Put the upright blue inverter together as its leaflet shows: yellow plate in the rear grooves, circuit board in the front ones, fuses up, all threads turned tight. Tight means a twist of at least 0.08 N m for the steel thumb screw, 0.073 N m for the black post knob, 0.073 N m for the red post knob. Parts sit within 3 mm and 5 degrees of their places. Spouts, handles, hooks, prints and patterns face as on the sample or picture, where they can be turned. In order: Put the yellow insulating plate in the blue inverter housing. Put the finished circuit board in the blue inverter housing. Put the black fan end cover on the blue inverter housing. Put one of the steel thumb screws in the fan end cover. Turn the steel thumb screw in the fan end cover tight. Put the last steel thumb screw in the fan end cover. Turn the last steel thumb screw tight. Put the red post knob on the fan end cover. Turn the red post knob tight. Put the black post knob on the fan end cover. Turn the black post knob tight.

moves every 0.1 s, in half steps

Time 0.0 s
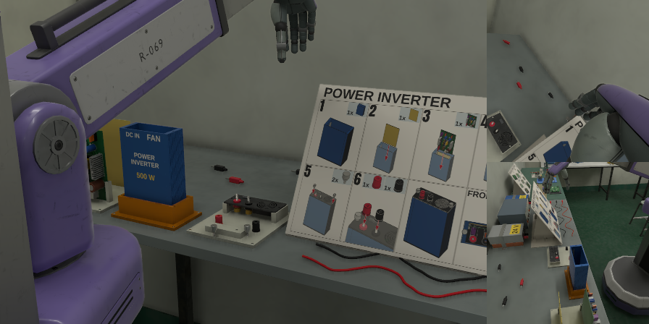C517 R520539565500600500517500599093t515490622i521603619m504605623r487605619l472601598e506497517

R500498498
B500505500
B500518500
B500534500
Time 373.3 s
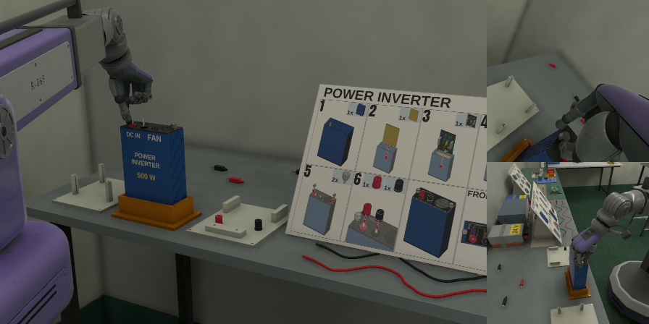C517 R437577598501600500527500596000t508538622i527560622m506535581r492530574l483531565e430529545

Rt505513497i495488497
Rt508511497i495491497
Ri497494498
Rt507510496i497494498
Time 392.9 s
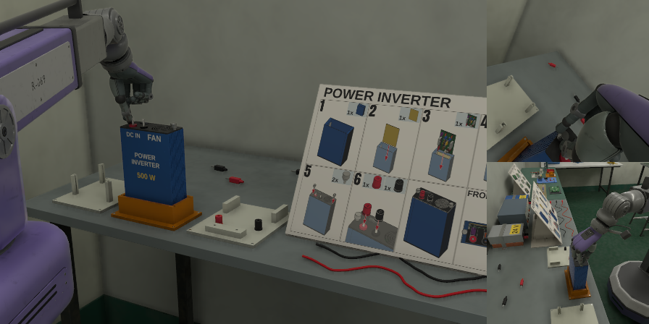C517 R437577598501600500527500596000t508540622i524556621m506536580r492530574l483531565e430529545

hold
Rt508510497i497493498
Rt508511496i497493498
Rt507512495i496493498
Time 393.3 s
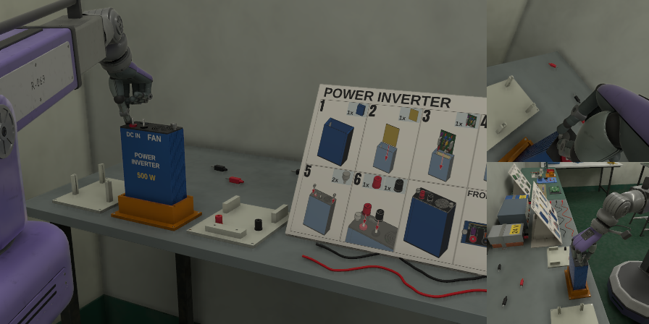C517 R437577598501600500527500596000t512539623i522556621m506535581r492530574l483531565e430529545

Rt508513494i497492497
Ri497492497
Rt506513494
hold
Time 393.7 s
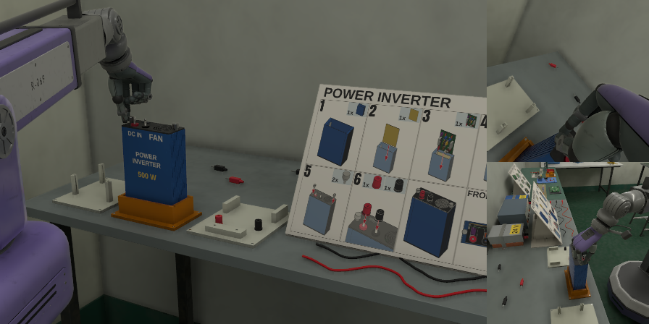C517 R437577598501600500527500596000t519543620i518554621m506534581r492530574l483531565e430529545

Rt499509496
Rt498503498i499498500
Rt498495500i498507501
Rt499491501i498511502
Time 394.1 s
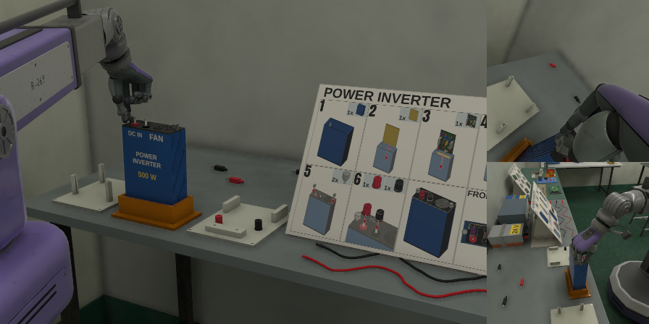C517 R437577598501600500527500596000t518541620i517558621m506534580r492530574l483531565e430529545

Rt498492501i498510501
hold
Ri500502499
Rt499499500i501501500
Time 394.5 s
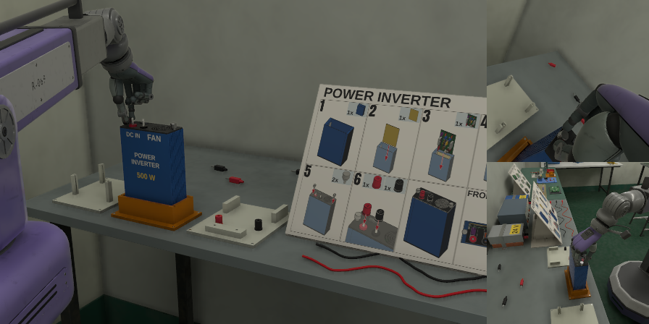C517 R437577598501600500527500596001t516534621i516565622m506534581r492530574l483531565e431529545

Rt500500501i500499500
Rt500499500i500496500m500501503r500501502l500500503
Rt499498501i499499501m500501505r500501504l500501506
Rm500501505
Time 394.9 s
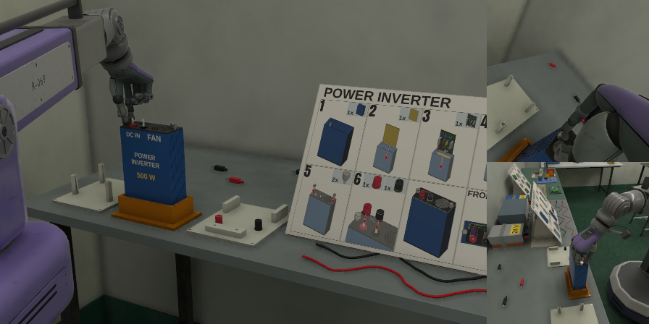C517 R437577598501600500527500596002t515532622i515564622m506535584r492531577l483532569e431529545

Ri500500501m500501503
Rt500503500i500501500m500501502
Rt500506500i500498500
Ri501495499
Rt500505500l500500501
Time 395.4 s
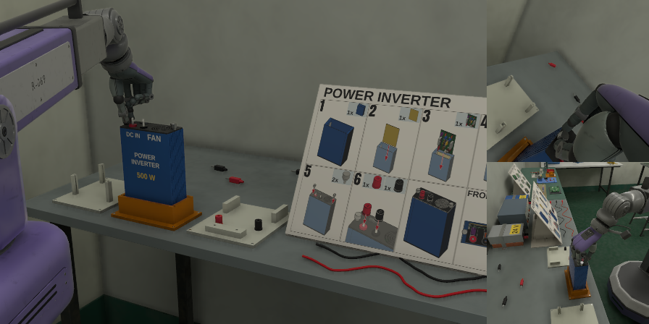C517 R437577598501600500527500596000t515536622i516563622m506536587r492531579l482532570e430529545

Rt500505500i500501500
Rt500503498i499501500r500500499
Rt501507496i501495499m500499497r500499497l500500498
Rt501511495i501490498m500498496r500499496l501499496
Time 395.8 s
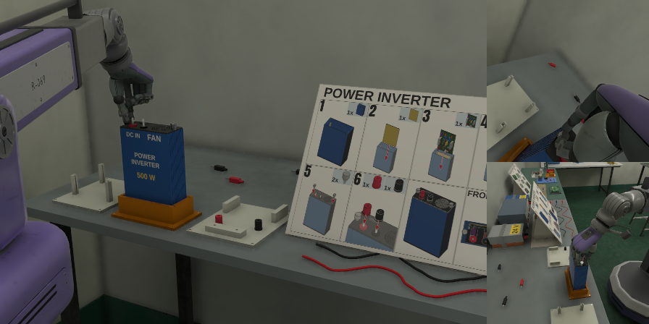C517 R437577598501600500527500596000t515538621i516563622m506536586r492531577l482532569e430529545

Rm500498496r500499496
Rm500498496r500499496l502499496
Rt501512496i501490498m501498496r500499496l501499496
Rm501498496r500499496l501499496
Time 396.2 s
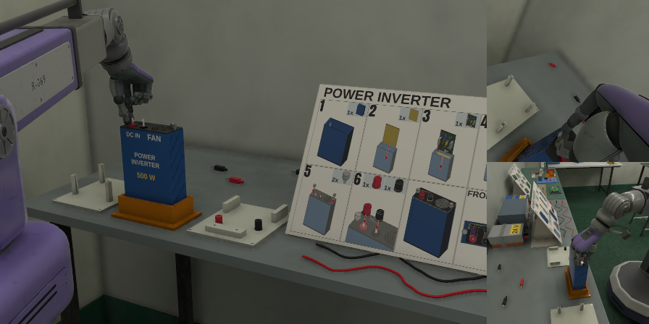C517 R437577598501600500527500596000t515538622i516562622m507534582r492529573l483530564e430529545

Rm500499496r500499496l501499496
Rm500499496r500499496l501500497
Rt502513495m500499496r500499496l501500497
Rm500499496r500499496
Rm500499496r500500496l500501499
Rm500499496l500501499
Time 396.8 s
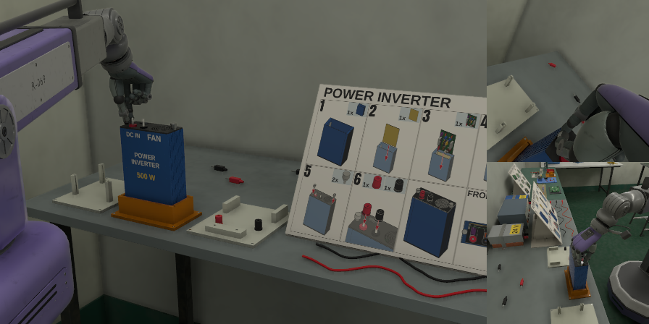C517 R437577598501600500527500596000t515538622i516561622m507532575r492528567l484530558e430529545

Rm500499496r500500497l500501499
hold
Rm500500497r500500497
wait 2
Rt501506498i501494499m500500503r500500502l500500502
Rt500496500i500504501m500500504r500500504l500500503
Rt498495500i501504501m500501505r500501505l500500504
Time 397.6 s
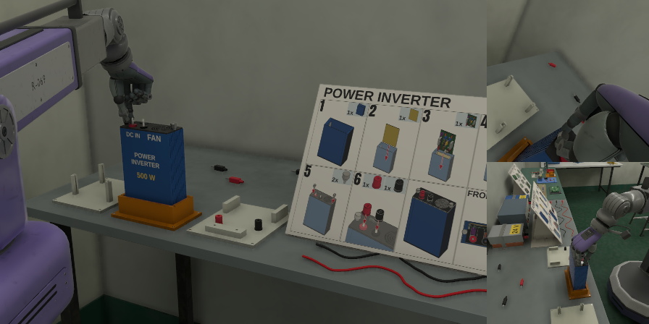C517 R437577598501600500527500596000t515537622i516562622m507532573r493528567l483531558e430529545

Rt495497500i505503501m500501504r500501504l500500503
Rt491501500i509499500m500501504r500501503l500500503
Rt490505500i510496500r500500502
Rt492507500i506495499m500501502r500500502l500501502
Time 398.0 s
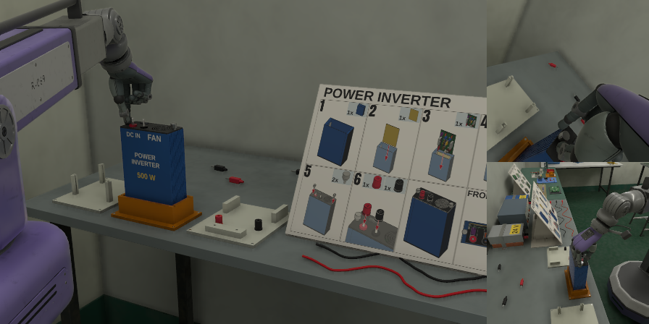C517 R437577598501600500527500596000t510536623i525563623m507533578r493529571l483531562e430529545

Rt496509499i500493499m500501502
Rt503513497i496489497r499500502l500500502
Rt506516495i495487496m500499502l500500501
Rt507511497i497494498r500501501l500500501
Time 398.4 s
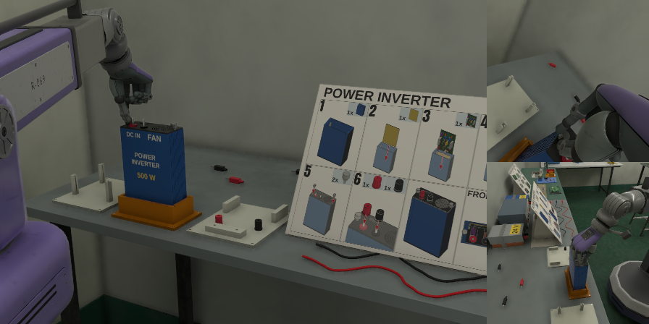C517 R437577598501600500527500596000t511539623i524554621m507535579r492529574l483531564e430529545

Ri497495498r500501501
Rt506511496
Rt506512495i497494498m500499502
Rt506512494i497493498l500500501
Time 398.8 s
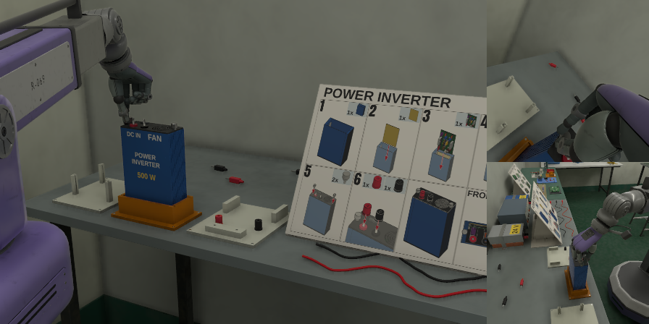C517 R437577598501600500527500596000t516540623i522555621m507535581r492530574l483532564e430529545

Rt504512494i497493497
Ri497493497
hold
hold
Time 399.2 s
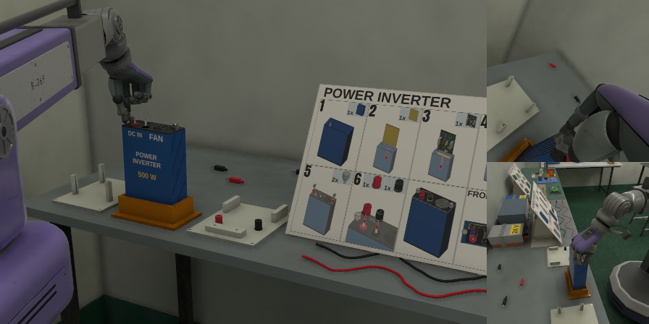C517 R437577598501600500527500596000t519543621i517554620m507534581r492530575l483531565e430529545

Rt497495501i498508502r500500501
Rt497491501i498511503
Ri498511502
Rt495495500i502505501
